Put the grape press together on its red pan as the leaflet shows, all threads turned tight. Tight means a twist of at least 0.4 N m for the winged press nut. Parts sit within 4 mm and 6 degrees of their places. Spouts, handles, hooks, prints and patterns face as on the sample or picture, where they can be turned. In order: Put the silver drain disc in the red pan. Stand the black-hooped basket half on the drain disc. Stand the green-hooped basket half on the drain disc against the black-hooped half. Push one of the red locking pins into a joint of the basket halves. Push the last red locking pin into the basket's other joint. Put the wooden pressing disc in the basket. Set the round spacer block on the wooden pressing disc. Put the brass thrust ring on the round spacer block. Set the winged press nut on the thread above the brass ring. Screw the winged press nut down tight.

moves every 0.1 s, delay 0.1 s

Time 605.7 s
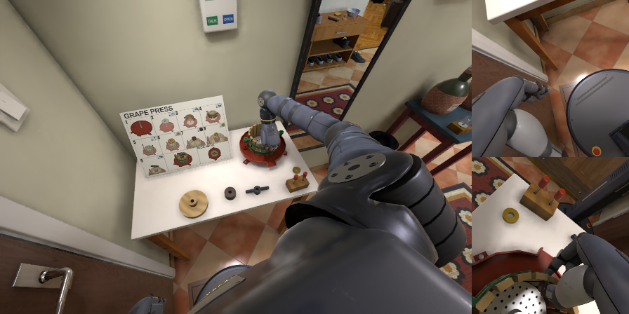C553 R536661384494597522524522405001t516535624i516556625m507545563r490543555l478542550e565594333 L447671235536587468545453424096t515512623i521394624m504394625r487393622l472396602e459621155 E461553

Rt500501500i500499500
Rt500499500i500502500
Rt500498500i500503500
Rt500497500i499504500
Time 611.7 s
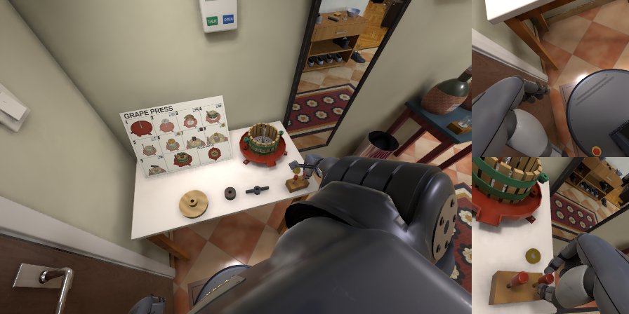C553 R568663349500600501516499599005t515532625i516560626m506543574r490540566l479539560e578618246 L447671235536587468545453424096t515512623i521394624m504394625r487393622l472396602e459621155 E461553

Rt501508497i501492497m500500499r500500499l500500499
Rt502515495i503486494m500500497r500500497l501500497
Rt502518494i503483493
Rm500500497r500500497l501501497
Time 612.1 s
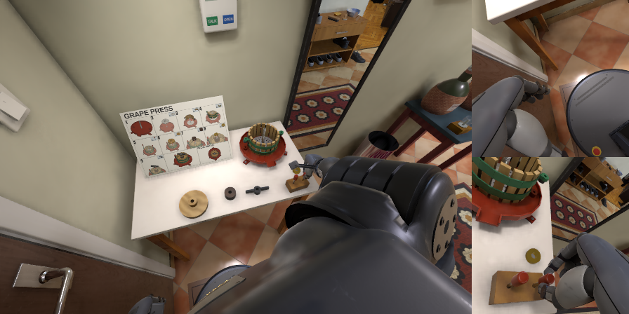C553 R568663349500600500516500599003t515533624i516558625m506544572r490540564l479539558e578618246 L447671235536587468545453424096t515512623i521394624m504394625r487393622l472396602e459621155 E461553

R497501500t502518494i502484494m500500497r500500497l501500497
R497497500m500500497l500500498
R497492500m500500497r500500497l500500498
R498485500
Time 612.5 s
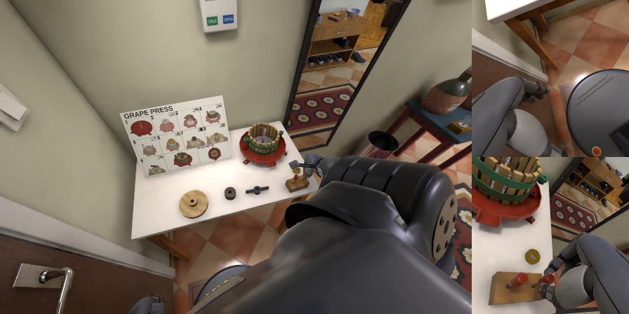C553 R568662349500600501516499599003t515533624i516558625m506544568r490540561l479539555e578618246 L447671235536587468545453424096t515512623i521394624m504394625r487393622l472396602e459621155 E461553

R497477500499499500500m500500497r500501497l500501498
R496469501499496500500
R496464505500492500500m500500497l500501498
R492467519500488500500m500500497r500501499
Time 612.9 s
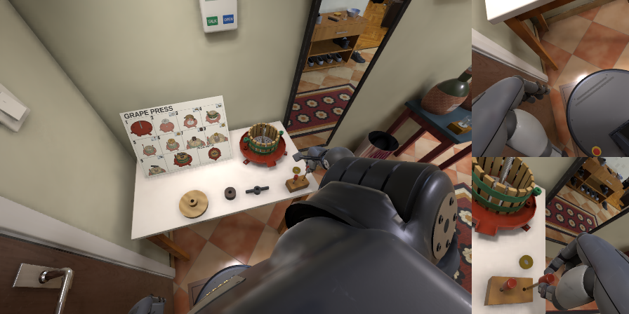C553 R568650350500600500512500599003t515533624i516558625m506544565r490541557l479540553e583615248 L447671235536587468545453424096t515512623i521394624m504394625r487393622l472396602e459621155 E461553

R487472534499485500500
R484477543499484500500
R483482546499484500500m500501500r499501499l500501499
R482484547500484500500
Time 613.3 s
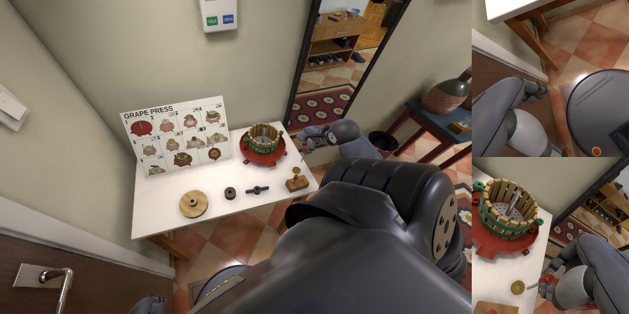C553 R564638364500600500491500600003t515533624i516558625m506544563r490542557l478541551e593609266 L447671235536587468545453424096t515512623i521394624m504394625r487393622l472396602e459621155 E461553

R482485547500485500500
R483487547500485500500
R482491548501485500500
R482497548501484500500
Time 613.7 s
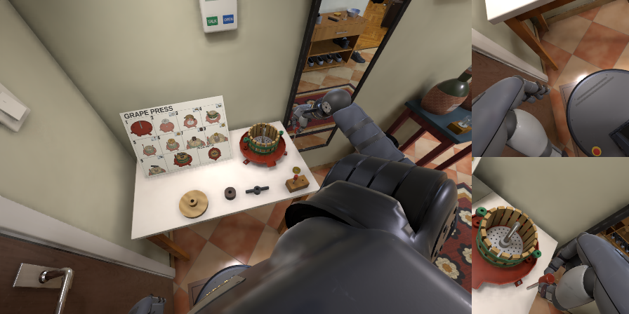C553 R558632385500600499468500595003t515533624i516558625m506545563r490542556l478542551e597600290 L447671235536587468545453424096t515512623i521394624m504394625r487393622l472396602e459621155 E461553

R483502546500484500500
R485508538500486500500
R488513529501489500500
R491514518501493500500
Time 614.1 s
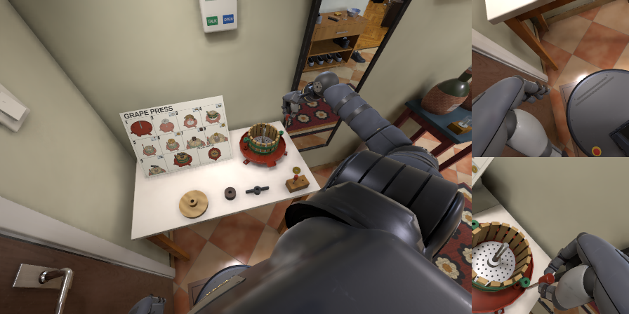C553 R553633402500600499448501586003t515533624i516558625m506545563r490542556l478542551e594591309 L447671235536587468545453424096t515512623i521394624m504394625r487393622l472396602e459621155 E461553

R494510510501496500500
R496506504
R496504501500499500500
hold
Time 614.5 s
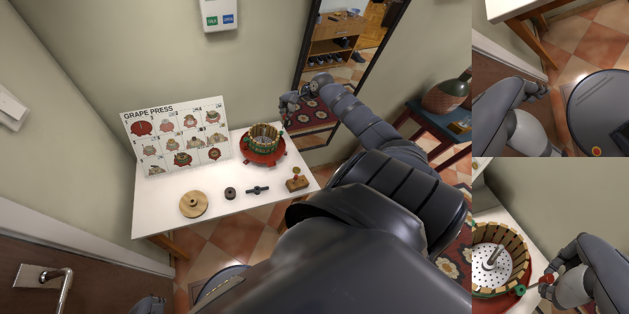C553 R551636407500600500444500583003t515533624i516558625m506545563r490542556l478542551e590591314 L447671235536587468545453424096t515512623i521394624m504394625r487393622l472396602e459621155 E461553

R497501500
R497501499
R496504497
R495507496
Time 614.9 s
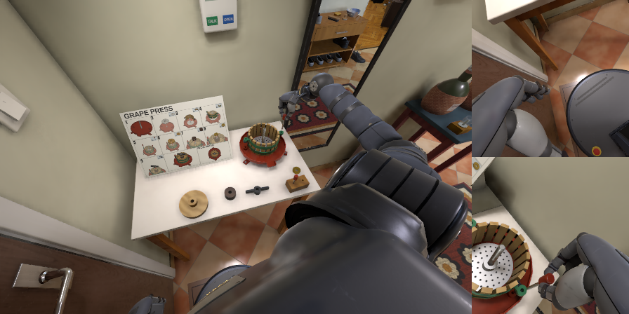C553 R551636406500600500443500582003t515533624i516558625m506545563r490542556l478542551e590591314 L447671235536587468545453424096t515512623i521394624m504394625r487393622l472396602e459621155 E461553

R495509497
R496510499
R496509500
R495508500
